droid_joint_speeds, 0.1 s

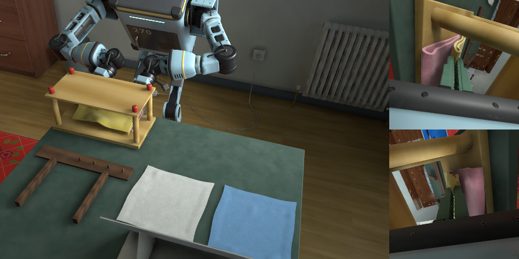R joints 99 22 -77 108 3 -97 -12, 628 -86 61, 87 -17 -46, -46 1 -89, 4. L joints 118 34 -98 115 15 -76 4, 631 108 63, 88 -6 -47, 47 0 88, 4. Torso joints 262. Base. Camera 1749 579 981, -75 -15 -65, -25 97 7

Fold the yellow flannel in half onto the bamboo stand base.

[0.00, 0.00, 0.00, 0.00, 0.00, 0.00, 0.00, 0.84, 0.00, 0.00, 0.00, 0.00, 0.00, 0.00, 0.00, 0.85, 0.000, 0.000, 0.000, 0.00]
